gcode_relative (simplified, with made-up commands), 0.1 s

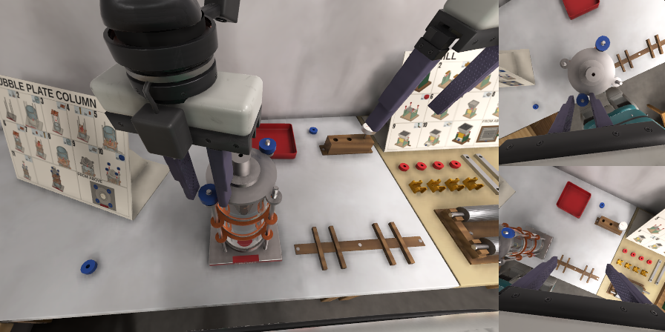R 403 -279 318, 13 4 -99, 26 -96 0, 120. L 305 41 274, 0 0 -100, -31 -95 0, 37. Base. Head -4 51. Camera 146 -5 523, 63 -4 -78, -7 -100 0

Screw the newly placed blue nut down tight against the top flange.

T2 G91 G1 X0.0 Y0.0 Z0.0 A0.1 B0.0 C12.6 S37.1
